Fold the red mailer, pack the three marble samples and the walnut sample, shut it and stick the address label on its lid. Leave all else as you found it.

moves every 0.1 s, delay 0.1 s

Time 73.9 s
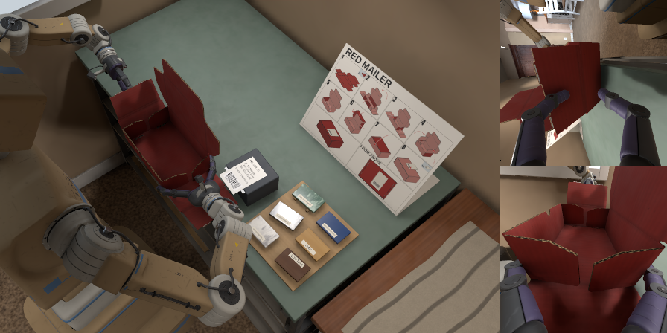C558 R452799434442524578580500560126t500413637i500592635e483760326 L408785496553532422482595527044t500531646i500470646e331732507

Ri500496502 L502497494498499499500
Ri500496503 L507495486495497497500i500499501
Rt500502502i500495503 L510494479494497495500
L513493476493498494500
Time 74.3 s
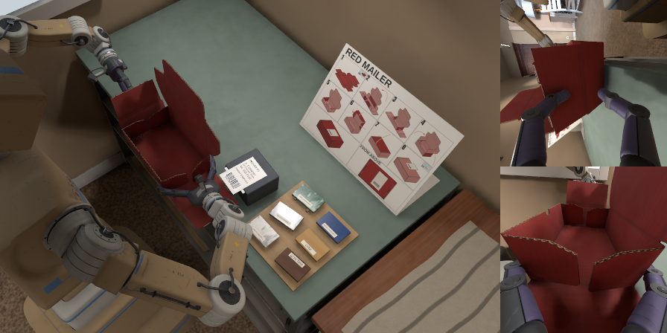C558 R452799434442524578580500560126t500413637i500591635e483760326 L410785493555528422483596523044t500531646i500470646e329734506

Rt500503502i500495503 L514495476493499495500i500499500
Rt500504502i500495503 L513497476494500496500
Ri500494503 L510498482495500496500
Rt500504502 L504499491
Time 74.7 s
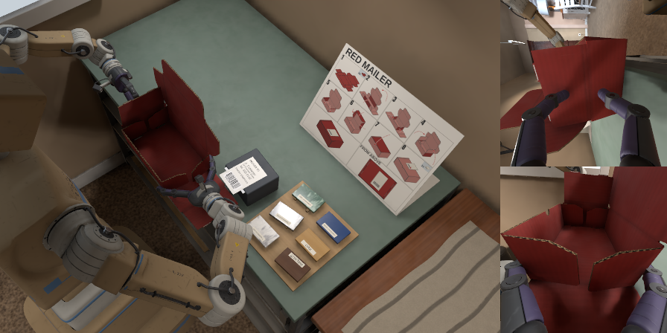C558 R452799434441524577580500560126t500413637i500591635e483760326 L416783483558517420490599513044t500531646i500470647e328741505

Rt500504502 L500499497
Ri500495503
Rt500504502
Rt500504502
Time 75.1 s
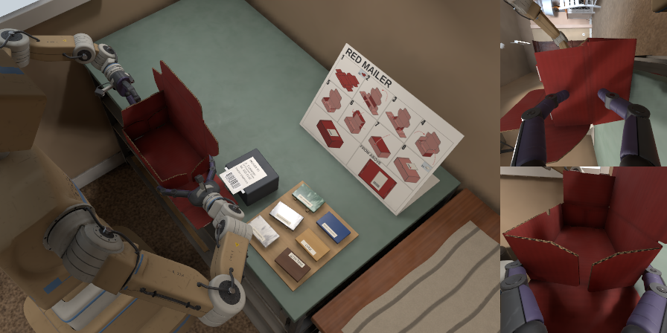C558 R452799434441524577580500560126t500414638i500589636e483760326 L417783481559514420492599511045t500531646i500469647e328743504

Rt500504502 Li500499500
L500499499
Ri500495504
hold
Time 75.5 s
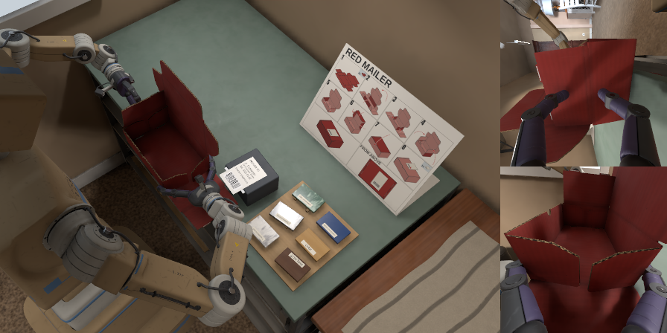C558 R452799434442524577580500560126t500414638i500590636e483760326 L417783481559514420492599511045t500531646i500469647e328743504

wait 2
R499496499t500501501i500489506
R499494499t500511505i500473511
Rt500523509i500456513 L499499499
Rt500528510i500455512 L500499498502500501500
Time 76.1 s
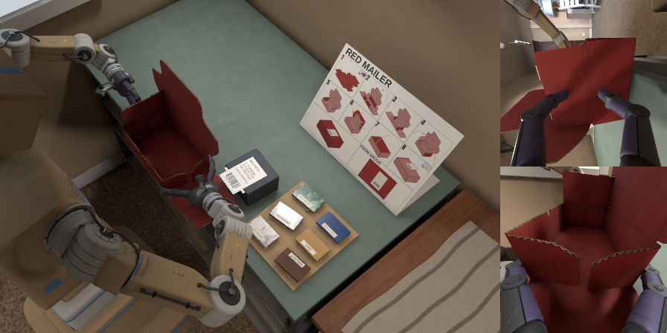C558 R452798434442524578580500560126t500414638i500587638e483760326 L417783481559513420492599511045t500531646i500469647e328743504

R499498500i500461510 L501498494510498507500
Rt500526509i500463510 L502496489519497514500i500501500
Rt500524509i500464510 L504497487527496519500e497456508
Rt500522508i500466510 L506499487532496522500
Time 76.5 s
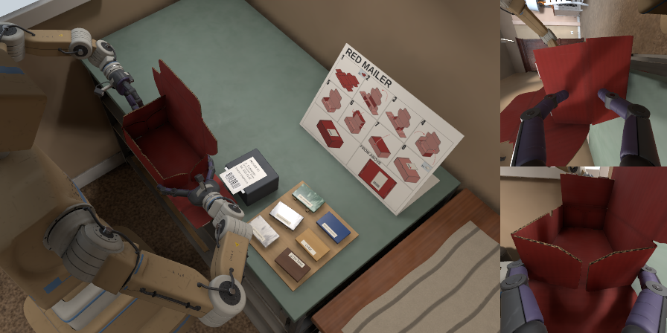C558 R452798434441524577580500560126t500416639i500583639e483760326 L418783479558531425481595525045t500531646i500469646e325736506

Rt500521508i500469510 L506501487536495522500
Rt500520508i500472510 L505503488538495521500
Rt500519508i500474509 L505505489537496521500i500500501
Rt500518508i500475509 L505507491533498521500
